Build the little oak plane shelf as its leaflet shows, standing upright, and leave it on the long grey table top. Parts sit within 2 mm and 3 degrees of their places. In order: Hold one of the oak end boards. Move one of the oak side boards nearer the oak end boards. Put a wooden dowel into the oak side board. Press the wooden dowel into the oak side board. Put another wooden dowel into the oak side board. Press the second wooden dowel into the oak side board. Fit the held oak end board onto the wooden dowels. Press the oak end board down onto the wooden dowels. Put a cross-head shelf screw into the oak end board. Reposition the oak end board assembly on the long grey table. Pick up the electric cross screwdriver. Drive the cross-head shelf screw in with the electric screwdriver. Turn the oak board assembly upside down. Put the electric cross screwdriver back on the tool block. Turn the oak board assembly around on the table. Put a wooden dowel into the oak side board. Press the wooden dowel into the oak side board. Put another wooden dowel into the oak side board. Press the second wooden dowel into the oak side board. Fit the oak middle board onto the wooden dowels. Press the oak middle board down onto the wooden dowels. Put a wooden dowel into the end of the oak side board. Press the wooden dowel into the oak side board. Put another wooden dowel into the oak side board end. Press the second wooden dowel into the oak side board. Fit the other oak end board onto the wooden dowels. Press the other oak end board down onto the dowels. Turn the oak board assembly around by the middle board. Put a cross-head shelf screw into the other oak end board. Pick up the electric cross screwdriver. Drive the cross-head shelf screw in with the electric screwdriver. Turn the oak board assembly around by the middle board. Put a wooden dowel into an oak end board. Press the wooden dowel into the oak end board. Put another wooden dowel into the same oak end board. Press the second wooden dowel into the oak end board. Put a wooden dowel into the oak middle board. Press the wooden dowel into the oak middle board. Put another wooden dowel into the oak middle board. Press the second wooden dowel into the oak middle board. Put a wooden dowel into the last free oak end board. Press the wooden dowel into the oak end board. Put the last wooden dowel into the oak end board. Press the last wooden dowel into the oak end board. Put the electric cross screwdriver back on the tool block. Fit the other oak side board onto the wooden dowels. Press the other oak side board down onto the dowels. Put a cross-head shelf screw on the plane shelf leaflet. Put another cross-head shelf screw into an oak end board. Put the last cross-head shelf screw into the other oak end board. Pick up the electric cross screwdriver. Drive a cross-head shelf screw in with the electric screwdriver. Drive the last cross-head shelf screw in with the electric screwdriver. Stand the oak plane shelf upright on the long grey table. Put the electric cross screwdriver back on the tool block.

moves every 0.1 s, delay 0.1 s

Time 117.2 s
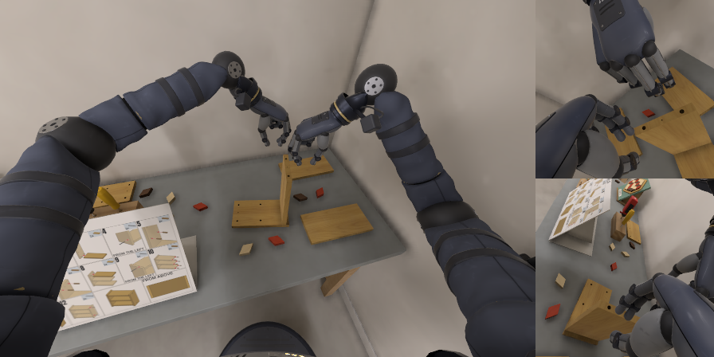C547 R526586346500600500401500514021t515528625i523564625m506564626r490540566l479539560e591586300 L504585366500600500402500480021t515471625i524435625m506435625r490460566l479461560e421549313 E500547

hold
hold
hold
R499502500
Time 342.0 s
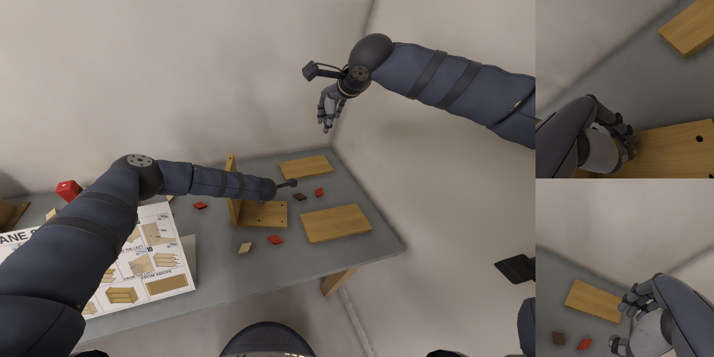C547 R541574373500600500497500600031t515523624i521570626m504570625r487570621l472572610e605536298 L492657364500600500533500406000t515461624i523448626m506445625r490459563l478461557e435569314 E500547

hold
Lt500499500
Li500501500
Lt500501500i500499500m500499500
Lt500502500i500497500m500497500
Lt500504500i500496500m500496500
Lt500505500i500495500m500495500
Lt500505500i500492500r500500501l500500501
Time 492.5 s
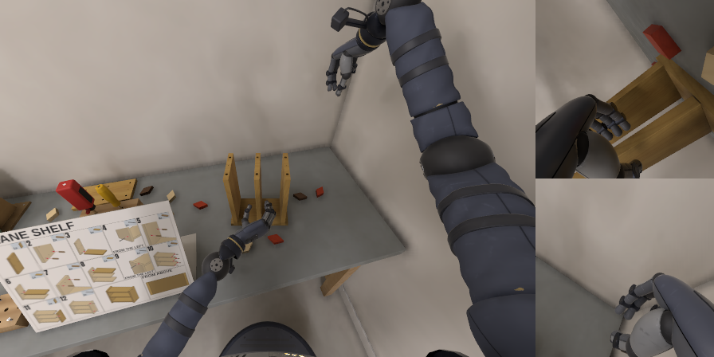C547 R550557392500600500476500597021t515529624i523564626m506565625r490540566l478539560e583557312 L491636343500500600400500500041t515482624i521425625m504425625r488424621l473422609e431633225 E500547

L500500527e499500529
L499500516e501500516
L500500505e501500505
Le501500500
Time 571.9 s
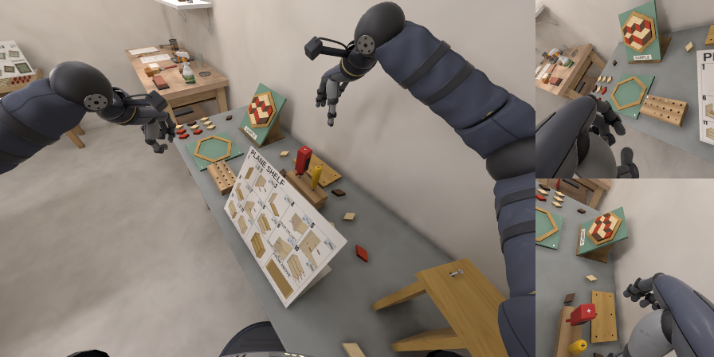C547 R540566374500600500490500599084t515498625i521596626m504597626r487595621l472594607e601549303 L432579353500600500491500400008t517470607i518436608m506457574r490460566l478461559e373555277 E500547

R494539516500484500500t500501500i500499500m500499500l500498501
R494539515500483500500t500510500i500495500m500497500e497519501
R494539515501484501500t502528497i500485500m500491500r500499500e497516501
R494539515501484501500t500501500i500500499m500499500e494518502
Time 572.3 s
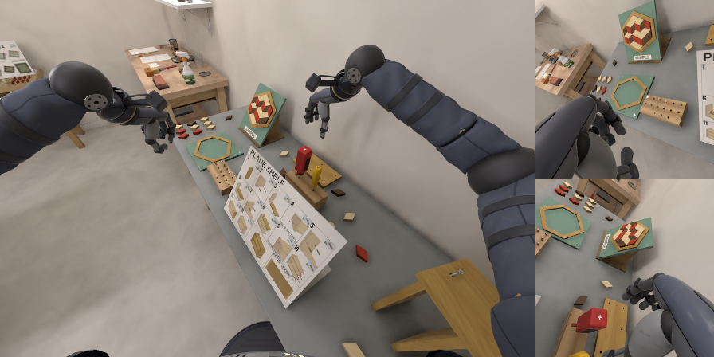C547 R537583381501600499466501594071t515505625i521590626m504593626r487592621l472593608e600558303 L432579353500600500491500400008t517470607i518436608m506457574r490460566l478461559e373555277 E500547

R495534514500486500500t500488500m499501500
R496527512500489500500t499482500
R497516507501493500500i500503500
R499506501
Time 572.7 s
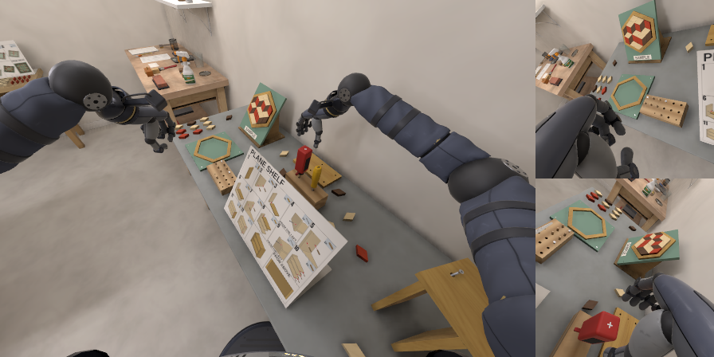C547 R535598387500600499447501585070t515505625i521590625m504591626r487592621l472592608e596564305 L432579353500600500491500400008t517470607i518436608m506457574r490460566l478461559e373555277 E500547

hold
hold
R500512502500500501500
R499525504
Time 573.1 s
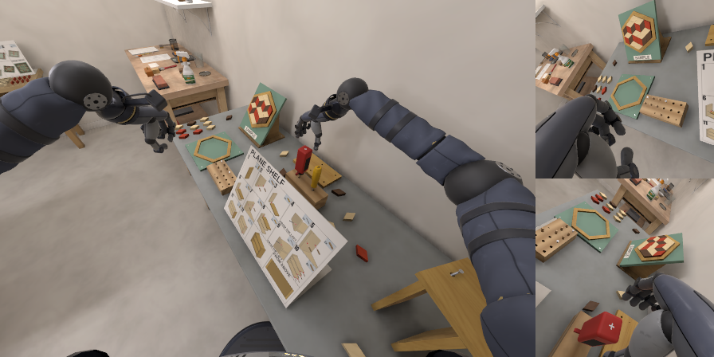C547 R535599387500600500445500583072t515503624i521591625m504591626r487592621l472592608e596565305 L432579353500600500491500400008t517470607i518436608m506457574r490460566l478461559e373555277 E500547

R499530503500501501500
R500528501
R501529500
R501528499
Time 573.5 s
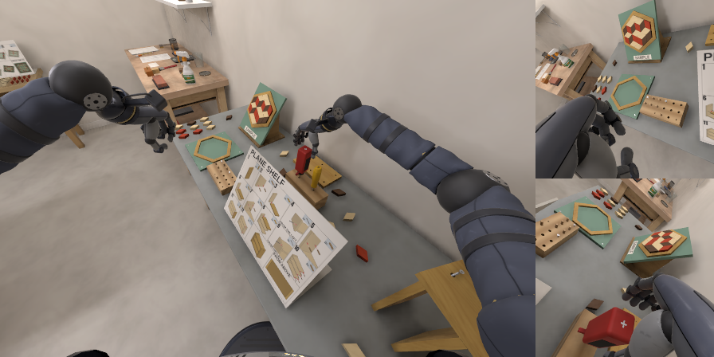C547 R534611388499600500445499584072t515503624i521591625m504591626r487592621l472592608e595571304 L432579353500600500491500400008t517470607i518436608m506457574r490460566l478461559e373555277 E500547

R500527499
R500524500e499508498
R500515500e500503499
hold
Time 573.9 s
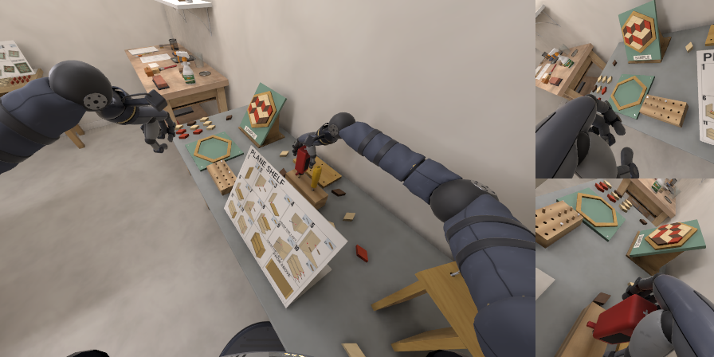C547 R535623388499600500445499584072t515503624i521591625m504591626r487592621l472592608e594576303 L432579353500600500491500400008t517470607i518436608m506457574r490460566l478461559e373555277 E500547

hold
hold
hold
Rt500505500i500495500m500496500r500495500l500496501
Ri500494500m500495500l500495501
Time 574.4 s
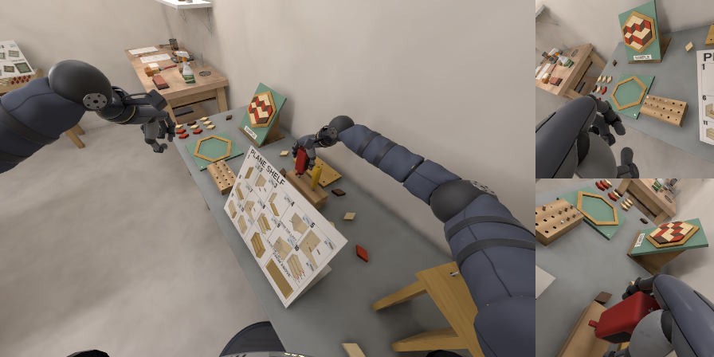C547 R535624388499600500445499584072t515503624i521591625m504591626r487591621l472592608e594576303 L432579353500600500491500400008t517470607i518436608m506457574r490460566l478461559e373555277 E500547

Rt500505500i500494500m500495500r500495500l500494501
Rt500505500i500495500m500495500r500495500l500495500
Rt500505500i500494500m500495500r500495500l500495500
Rt500504500i500495500m500495500r500495500l500496500
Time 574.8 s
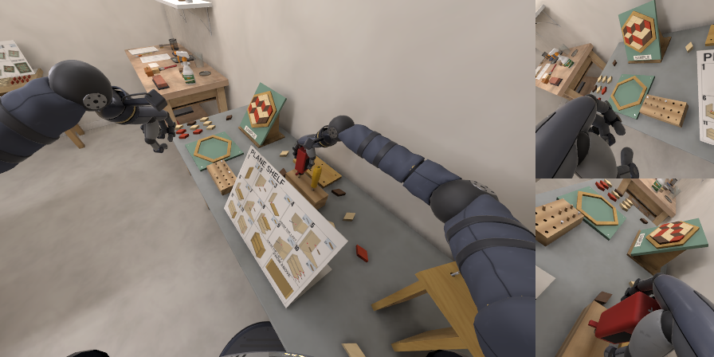C547 R535624388499600500445499584058t515510624i521583625m504584626r487584621l472584609e594576303 L432579353500600500491500400008t517470607i518436608m506457574r490460566l478461559e373555277 E500547

Rt500504500i500495500m500495500r500495500l500496500
Rt500504500i500495500m500494500r500495500l500496500
Rt500504500i500495500m500494500r500495500l500496500
Rt500504500i500495500m500500499r500495500l500496500
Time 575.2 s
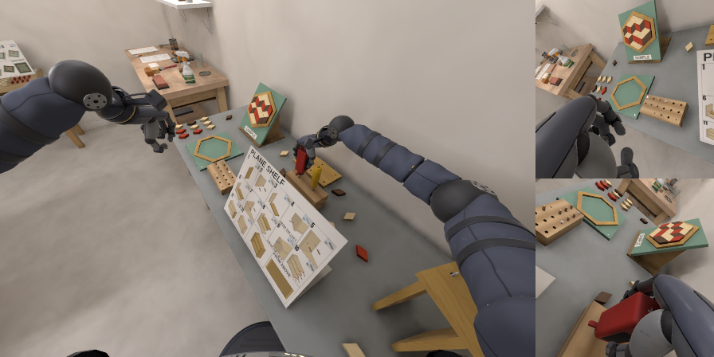C547 R535624388499600500445499584047t515515624i521576625m504578626r488578621l472579609e594576303 L432579353500600500491500400008t517470607i518436608m506457574r490460566l478461559e373555277 E500547

Rt500504500i500501500r500495500l500496500
Rt500504500i500501500r500495500l500496500
Rt500504500r500495500l500495500
Rt500504500r500495500l500495500
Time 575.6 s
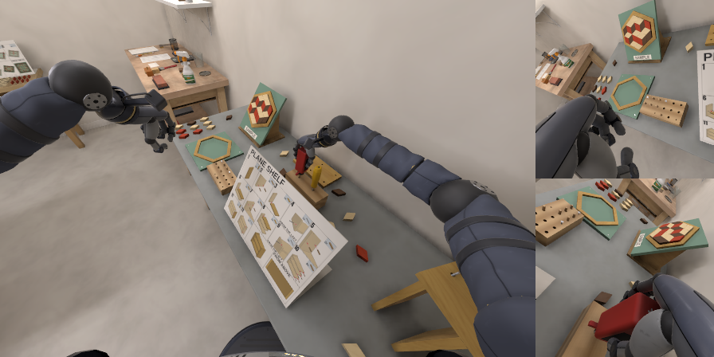C547 R535624388499600500445499584043t515520624i521576625m504579625r487572622l472573609e594576303 L432579353500600500491500400008t517470607i518436608m506457574r490460566l478461559e373555277 E500547

Rt500504500r500495500l500495500
Rt500501500r500495500l500495500
Rt502522494i500488498m501494499r500504500l500505500
Rt505543481i499475493m501487497
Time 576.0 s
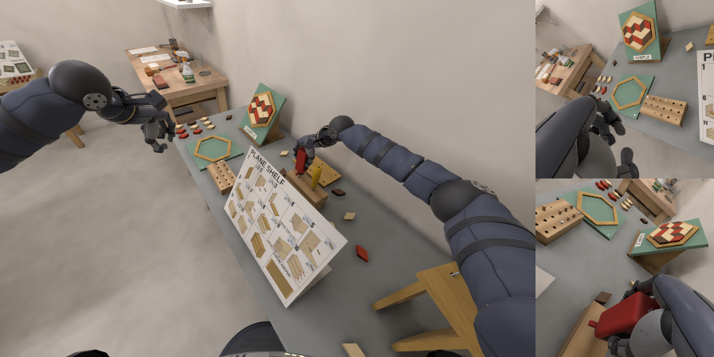C547 R535624388499600500445499584041t515522624i521576625m504579625r487568622l472567609e594576303 L432579353500600500491500400008t517470607i518436608m506457574r490460566l478461559e373555277 E500547

Rt508555467i499466488m501482495
Rt507550472i499467489r500500499
Rt505544478i500469491m500483496r501496499l501499500
Rt503537483i500472492m500485496
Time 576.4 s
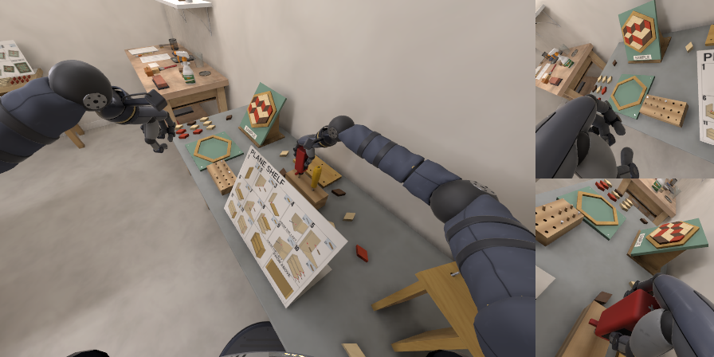C547 R535624388499600500445499584036t516527623i521577625m504579625r487572621l472574609e594576303 L432579353500600500491500400008t517470607i518436608m506457574r490460566l478461559e373555277 E500547

hold
R500497500r500499500
R500485500
R499471500t504541481i499471492m500484496
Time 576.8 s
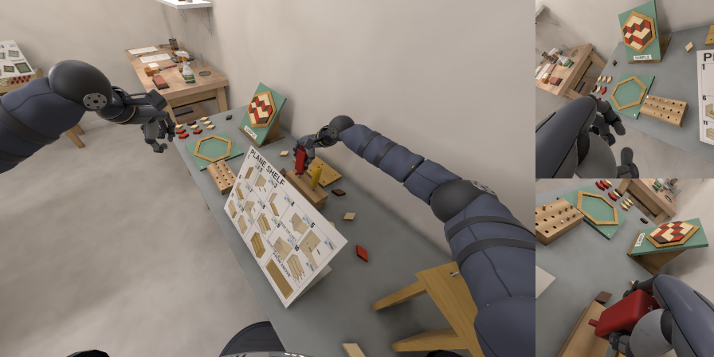C547 R535624388499600500445499584036t516526624i522576625m504579625r488570621l473573609e594576303 L432579353500600500491500400008t517470607i518436608m506457574r490460566l478461559e373555277 E500547

R500464500t505546476i499468490m500482495
R500462499t506550471i498465488m500480494
R500460499t507551469i498463487m500479494
R500459500
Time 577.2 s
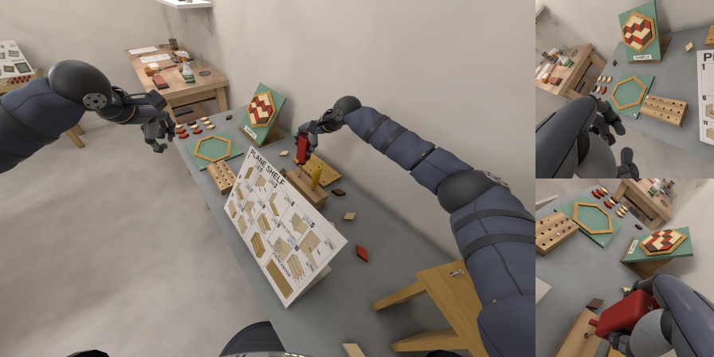C547 R534608388499600500445499584036t516527624i519577625m503579625r487570621l473573609e595570304 L432579353500600500491500400008t517470607i518436608m506457574r490460566l478461559e373555277 E500547

R500454500
R500448499e498474505
R500445497500502500500e499469504
R501445494500504500500
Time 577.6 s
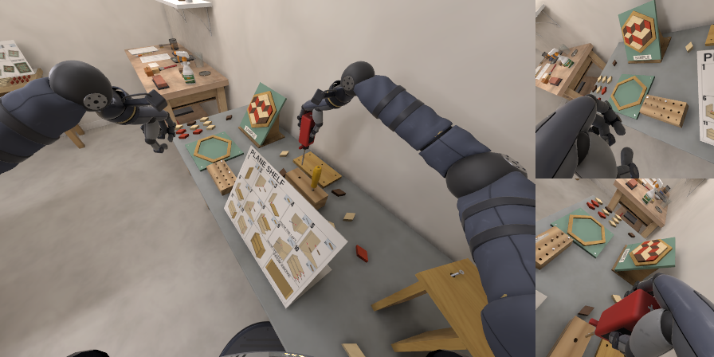C547 R535588388499600500446499584035t516527623i520577625m503579625r487570621l473573609e595562306 L432579353500600500491500400008t517470607i518436608m506457574r490460566l478461559e373555277 E500547

R503447489500509500500
R505451484500514500500
R507458481500517499500
R507463479500518499500
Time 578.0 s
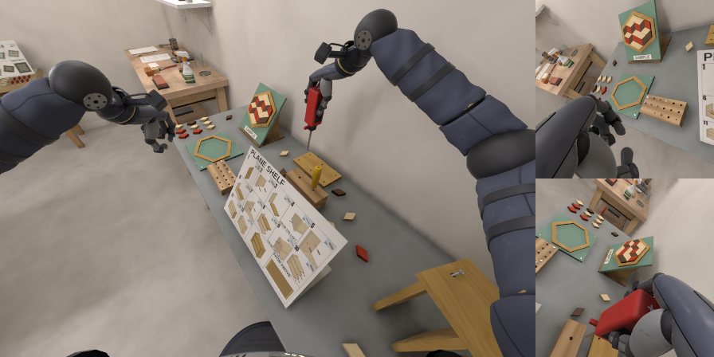C547 R536566383499600501460499592035t517527623i520577625m503579625r487570621l473573609e596550306 L432579353500600500491500400008t517470607i518436608m506457574r490460566l478461559e373555277 E500547

R506465478500518500500
R506467479499518500500t505550469
R506471482499516500500
R505476486500513499500e499482497
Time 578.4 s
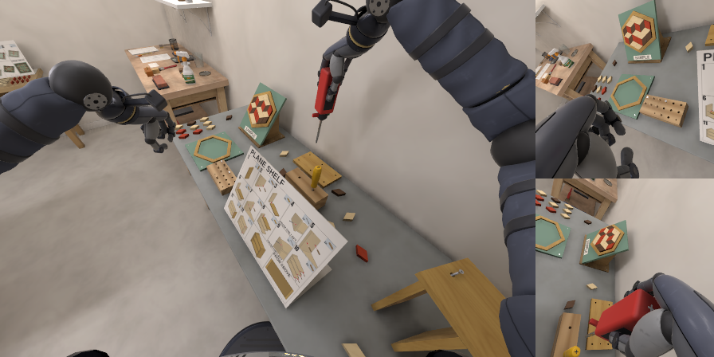C547 R539551374499600500487500599035t516527623i520577625m503579625r487570621l473573609e598541304 L432579353500600500491500400008t517470607i518436608m506457574r490460566l478461559e373555277 E500547

R503486492500508499500e499488498
Re498494500
hold
R500500500
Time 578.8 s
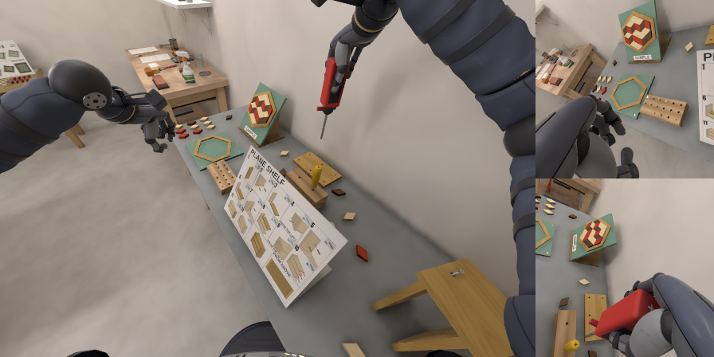C547 R540546371500600500497500600035t516527623i520577625m503579625r487570621l473573609e598536303 L432579353500600500491500400008t517470607i518436608m506457574r490460566l478461559e373555277 E500547

Rt504550470i500462486
B500500495
B500500486
B500500476
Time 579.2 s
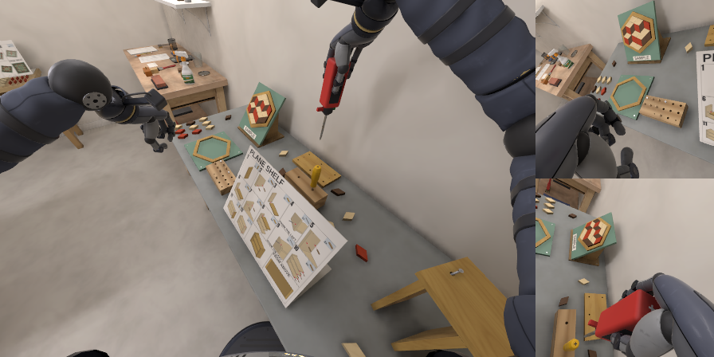C547 R540546371500600500497500600035t513527623i524576626m504580626r487570621l473573609e598536304 L432579353500600500491500400008t517470607i518436608m506457574r490460566l478461559e373555276 E500547

Rt508550470i496464487m500477493 L502500500 B500500467
R503499499 B500500458
L502499500 B500500450
Rt509550470i503462486 B500500443
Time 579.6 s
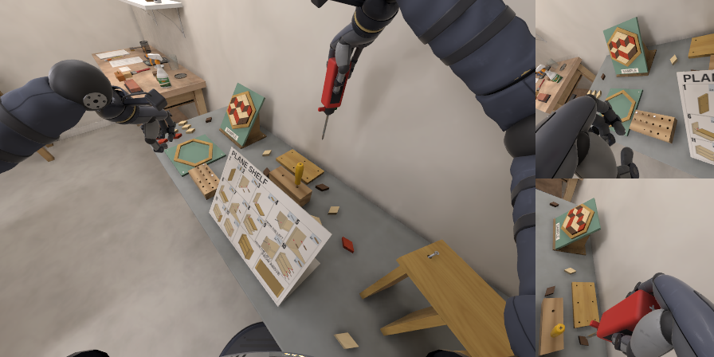C547 R541546371500600500497500600036t513527623i516577625m503579626r486569621l473573609e596536305 L432579353500600500491500400008t517470607i518436608m506457574r490460566l478461559e372555274 E500547

R501498499 L501499499 B500500437
B500500431
Rt511551470i488469488m498476492r500502500 B500500427
Rt517551469i486472489m497475491r500501500 B500500423
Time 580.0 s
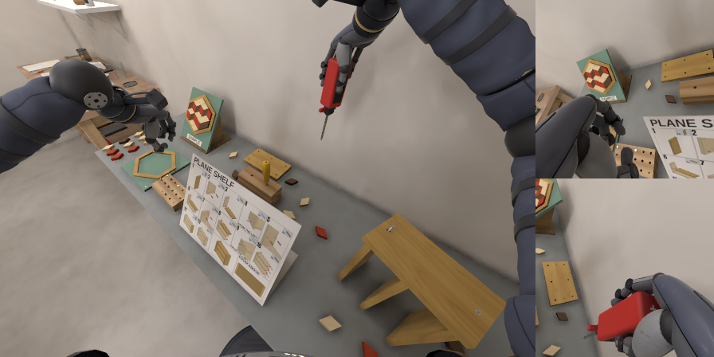C547 R541546371500600500497500600033t506527623i534569624m507581626r488570621l473573609e596536305 L433579353500600500491500400008t517470607i518436608m506457574r490460566l478461559e372555273 E500547

L501499499 B500500421
R501499498t518551469i494466487 L501499499 B500500420
B500500421
Rt513551469i493463486m501477493r501504501 B500500422
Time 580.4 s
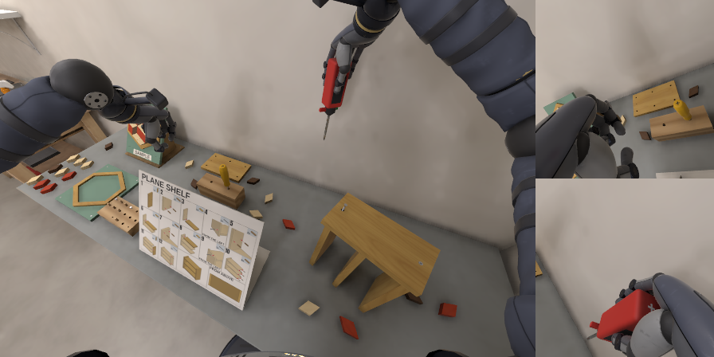C547 R541547371500600500497500600035t513527623i530574625m504580625r487569621l473573609e595536306 L433579353500600500491500400008t517470607i518436608m506457574r490460566l478461559e371555273 E500547

R499498499 B500500425
B500500429
B500500433
L499500499 B500500439
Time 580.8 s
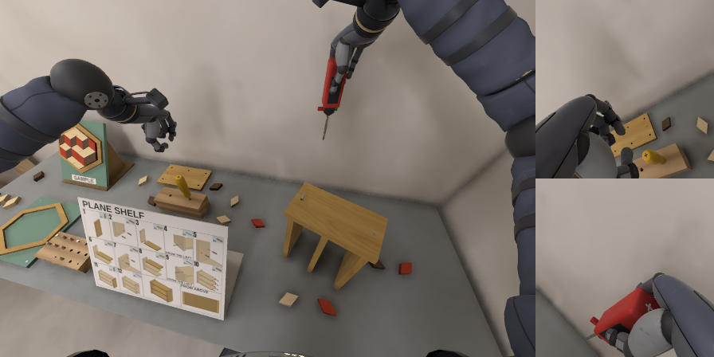C547 R541546371500600500497500600033t523528624i514577625m502576625r487565620l473573609e596536305 L433579353500600500491500400008t517470607i518436608m506457574r490460566l478461559e372555274 E500547

Rt500549469i506462486m503482493r501508502 B500500446
R499498499 B500500454
R498498499t498549469i503461485 B500500463
Rt498550470i497462486m500482494r500500499 L498500499 B500500472
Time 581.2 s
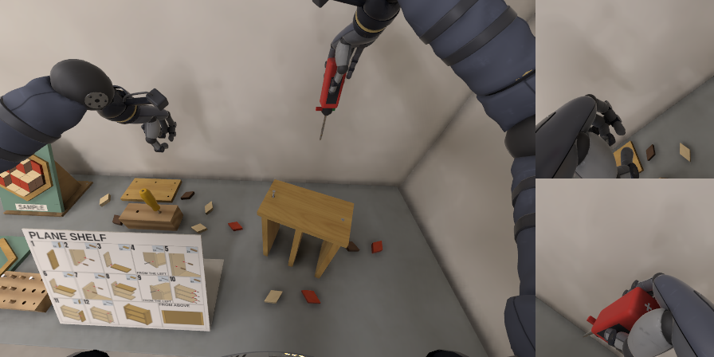C547 R541546371500600500497500600035t523527624i524577626m505577625r488572622l473573609e597536304 L433579353500600500491500400008t517470607i518436608m506457574r490460566l478461559e372555275 E500547

B500500481
R498499500 L498500498 B500500490
R498499500m500480493r500499500 B496500493
B484500486
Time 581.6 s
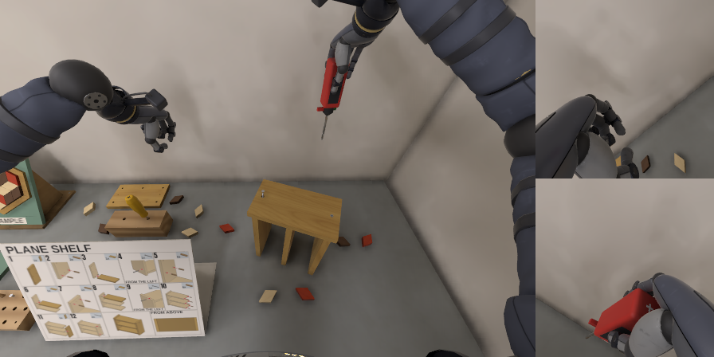C547 R540546371500600500496500600035t518527624i521577626m504578625r487572621l473573609e598536303 L432579353500600500491500400008t517470607i518436608m506457574r490460566l478461559e373555277 E500547

B469501473
R503495492 L502496494 B456502460
B448502453
B445502453
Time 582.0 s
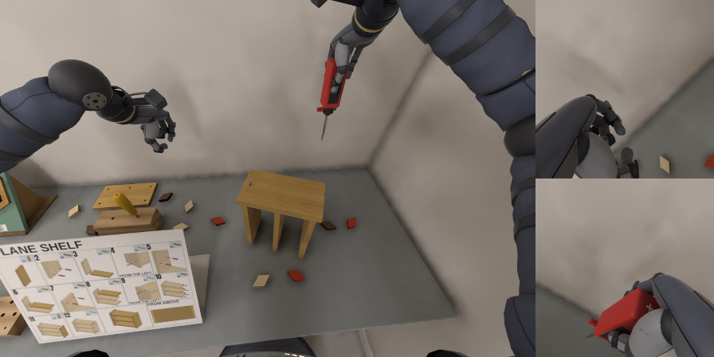C548 R541547370500600499497501600035t518527624i521577626m504578625r487571621l473573609e597536305 L433580352500600499491499400008t517470607i518436608m506457574r490460566l478461559e372555274 E500547

B448502455
Rt502550470 L497502502 B456502461
B469501473
L498504507 B485500488
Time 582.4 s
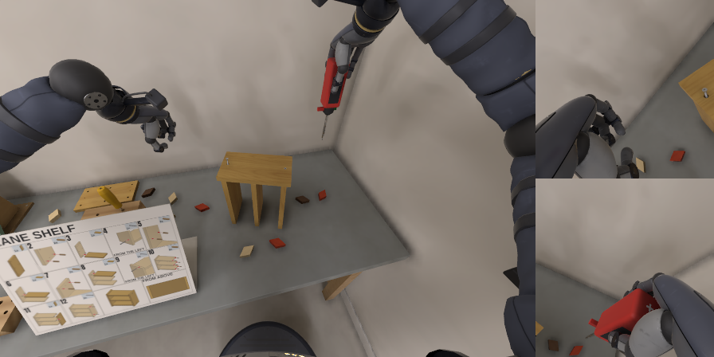C547 R540546371500600501497499600035t517527624i520576626m504578625r487572621l473573609e597536308 L432578354500600501491501400008t517470607i518436608m506457574r490460566l478461559e372555279 E500547

R498502505 L498502504
R498500503
hold
L500499498
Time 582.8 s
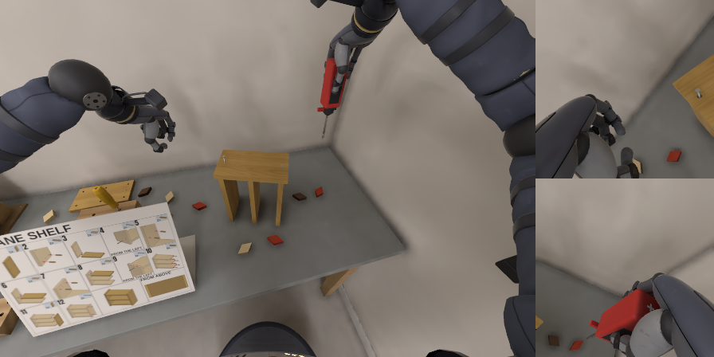C547 R540547371500600500497500600035t514527623i521576626m504579625r487572621l473573609e598536302 L432579353500600500491500400008t517470607i518436608m506457574r490460566l478461559e373555276 E500547

hold
hold
hold
hold
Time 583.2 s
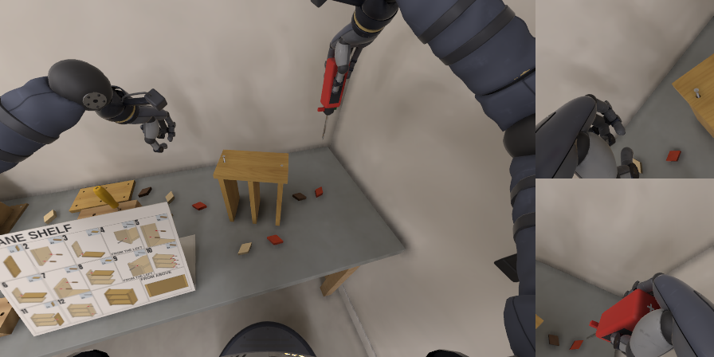C547 R540546371500600500497500600035t514527623i521576626m504579625r487572621l473573609e598536303 L432579353500600500491500400008t517470607i518436608m506457574r490460566l478461559e373555277 E500547

hold
hold
Lt500501502i499498504m500500502
Lt501509511i498488513m500500514r500502507l501500502
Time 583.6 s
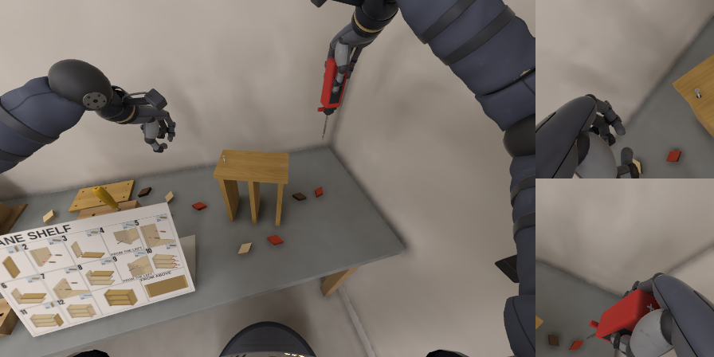C547 R540546371500600500497500600035t514527623i521576626m504579625r487572621l473573609e598536303 L432579353500600500491500400008t517470607i518436608m506457574r490460566l478461559e373555277 E500547

Lt501525517i500472517m499485536r499495532l502504516
Lt500534514i501465511m498452546r496464553l498486542
Lt499531505i502474502m498440533r496435544l493451544
Lt497517500i504487498m500460514r498441520l491437524
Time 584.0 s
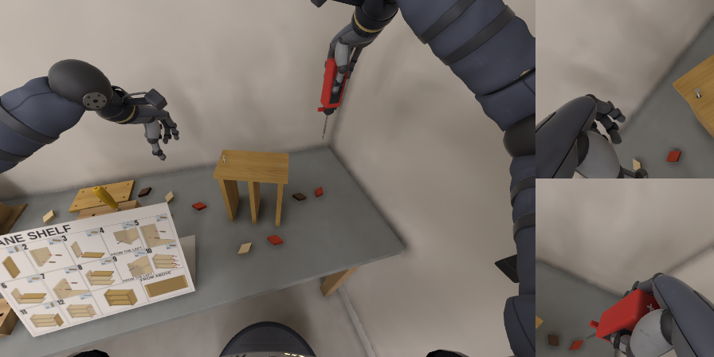C547 R540546371500600500497500600035t514527623i521576626m504579625r487572621l473573609e598536303 L432579353500600500491500400070t518499625i517401626m504428621r487442614l479458593e373555277 E500547

Lt498508498m500478500r501472502l494454502
Lm500492499r501489498l499478493
Lt499497501i501502501m500499499r501499499l501500500
Rt507550471m501478492 L500498492503501498500t499488501i500511501m500512500r500508499l502510504
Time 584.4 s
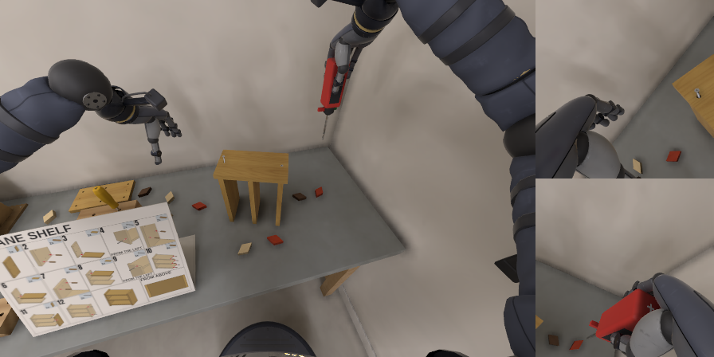C547 R540546371500600500497500600035t514527623i521576626m504579625r487572621l473573609e598536303 L432579353500600500491500400096t516511623i521394624m504395625r487396622l472400604e373555277 E500547

L499494482508503496500t500485501i500511501r500512500l500512504
L498492473512504494500t500488500i500511500m500512500r500512500l500513501
L498490468513505493500t500490500i500511500m500512500r500512500l499509500
L498491469512505493500t500488500i500511500m500512500r500512500l500506499
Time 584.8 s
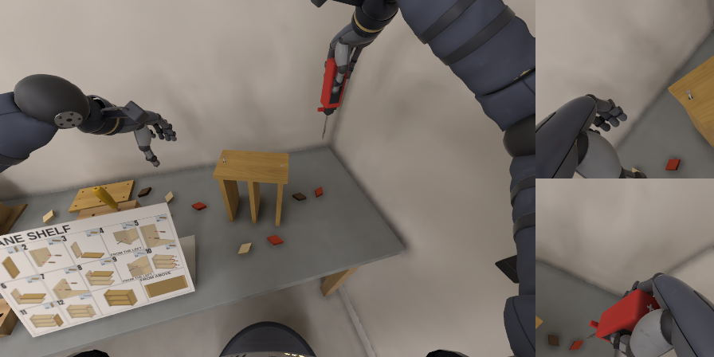C547 R540546371500600500497500600035t514527624i521576626m504579625r487572621l473573609e598536303 L432576345507599513487514402072t515496625i521409626m504409625r487409622l473419610e368555267 E500547

L499493475511504494500t500488500i500511500m500512500r500512500
L500496485507502496500t500491500i500510500m500505500r500505500l500501500
Lt500498500i500505500m500505500r500505500
L500500500i500501500m500501500
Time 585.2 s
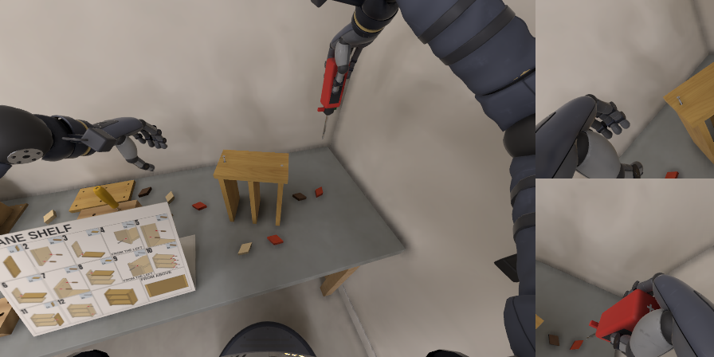C547 R540546371500600500496500600035t514527624i521576626m504579625r487572621l473573609e598536303 L432573337514595526484528406046t515483625i521423626m504422625r487421622l473422610e362553249 E500547

Lt501486498i500507499m500506499
Lt500499500i500502500m500501500
L509501500501504499500t500501500m500501500
L521503501503510497500
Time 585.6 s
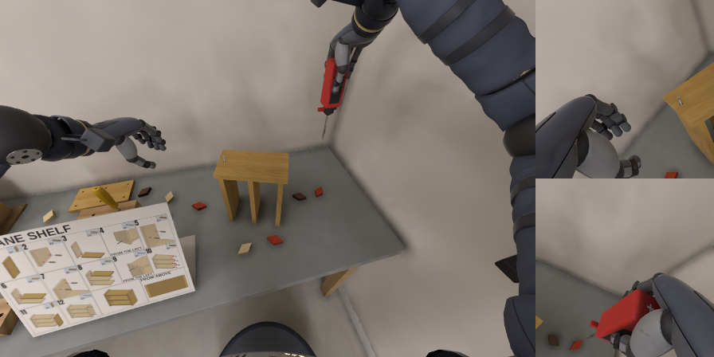C547 R540546371500600500497500600035t514527624i521576626m504579625r487572621l473573609e598536303 L433574337515595526483528406037t515478624i521427625m504425625r487424622l473422610e362553249 E500547

L531505503504514495500t500502500
L536505504504516494500
L538505503505516493500
L539504501506516492500
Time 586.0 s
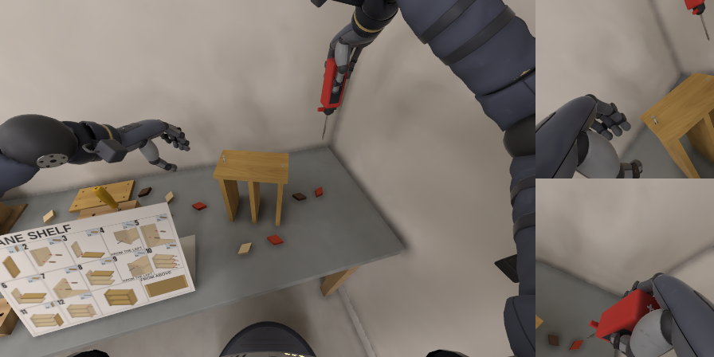C547 R540546371500600500497500600035t514527624i521576626m504579625r487572621l473573609e598536303 L447576338528592527466535413041t515482624i521425626m504425625r487424622l473422610e363556254 E500547

L538503499506515491500
L537501497506514490500e506507515
L536500496507514489500
Rt508550471i499463486m500478492r501499500 L535498496508513489500
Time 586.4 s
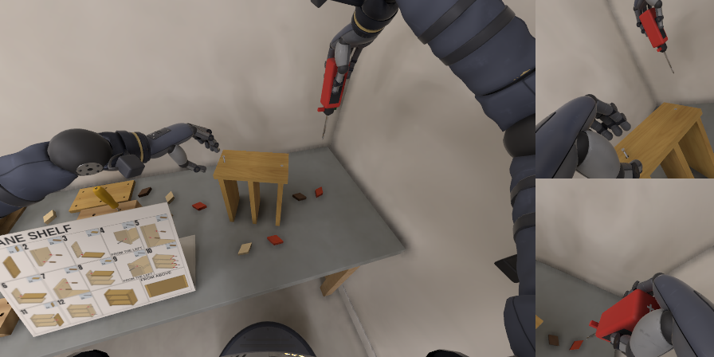C547 R540546371500600500497500600035t514527624i521576626m504579625r487572621l473573609e598536303 L465577338546585527453549426041t515482624i521425626m504425625r487424622l473422610e366560261 E500547

L534497495507512488500
L532496494508511487500
Rt509551470i494465486 L530495494508510486500
L528493493508509485500
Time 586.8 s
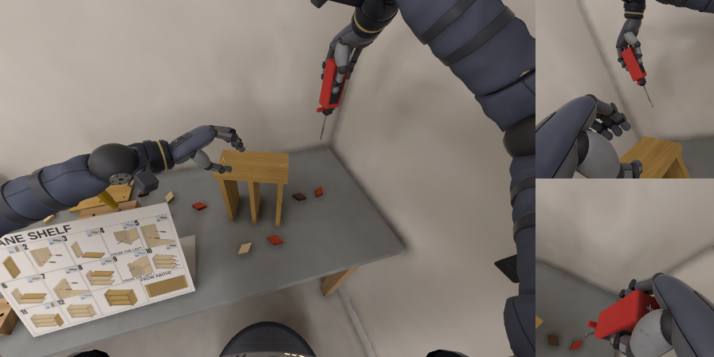C547 R540547371500600500497500600035t514526624i528574625m506579625r488571621l473573609e598536303 L480575336565571526452566442041t515482624i521425626m504425625r487424622l473422610e369566267 E500547

Rt511552469r499500500 L526491493508507484500
L523490493508505484500
Rt515553468 L520490494508504484500
Ri486468487 L517489494507503483500
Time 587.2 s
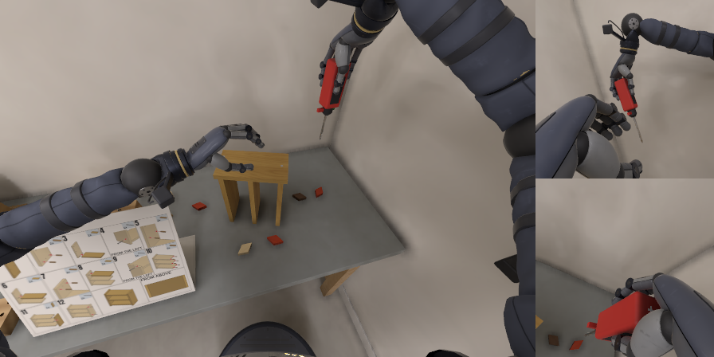C547 R540547371500600500497500600034t512526624i534571624m507579625r487571621l473573609e598536303 L492570333582550526464582456041t515482624i521425626m504425625r487424622l473422610e374576272 E500547

L514489495507501482500
Rt513553468i490465486m498479493 L512489496507500482500
L508489497506498483500
Rt505551470m502482494r501503501 L505490498505496483500
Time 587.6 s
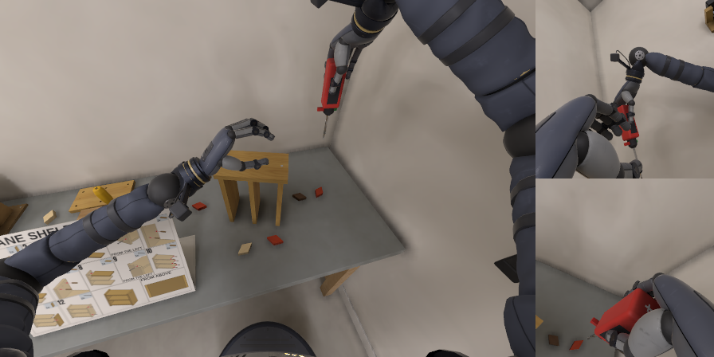C547 R540547371500600500497500600033t524527624i517576625m502574624r486570621l473573609e598536303 L499564332593524529487593466041t515482624i521425626m504425625r487424622l473422610e383594272 E500547

Rt497550470i505464487m502487495r501493498 L502492499504495482500
Rt492548471i506464487r501492498 L499492500504494482500
Rt491548471r501496499 L496493500503492483500
Rt491549471i507463487r500506502 L494495501502491484500
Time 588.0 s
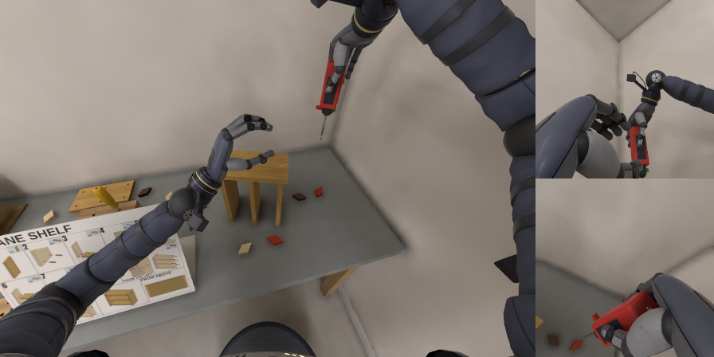C547 R540547371500600500497500600030t529528623i514576625m502571623r488566620l473573609e598536303 L499559332593497537515595472041t515482624i521425626m504425625r487424622l473422610e396611267 E500547

L492498502501490484500
Rt491549470m503487495r500501500 L490500503500489484500
Ri507462486r500496499 L489502503499488485500
Rt494549470r500494498 L488503502499488486500
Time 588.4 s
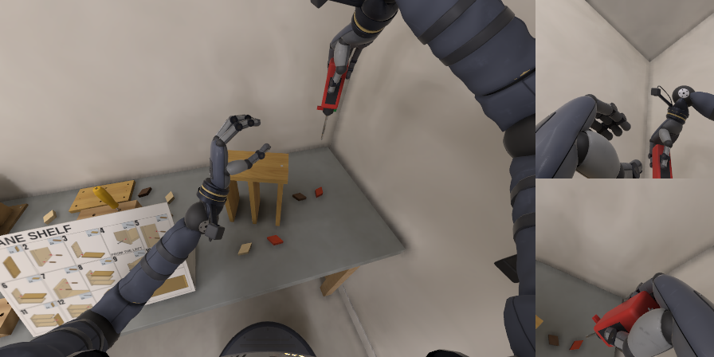C547 R540547371500600500497500600032t522528624i514577625m501574623r488571622l473573609e598536303 L494558334582475551541588477041t515482624i521425626m504425625r487424622l473422610e411624257 E500547

Rt496550470r501491498 L486505502498488487500
L485508503497487487500
L485510502496486487500
L485511501495486488500
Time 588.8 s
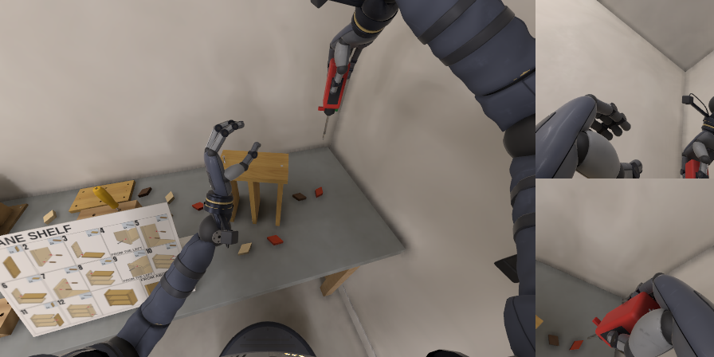C547 R540547371500600500497500600034t519526624i514576625m502574623r487571622l473573609e598536303 L487561336564463567562577484041t515482624i521425626m504425625r487424622l473422610e426632247 E500547

R489499497500498500500 L484513500494486489500e524506480
R474498495500495500500 L484516499494486490500e513503486
R461498494500493500500 L483518499493486490500e509502489
R453498493500492500500 L482519499492486490500e508501491
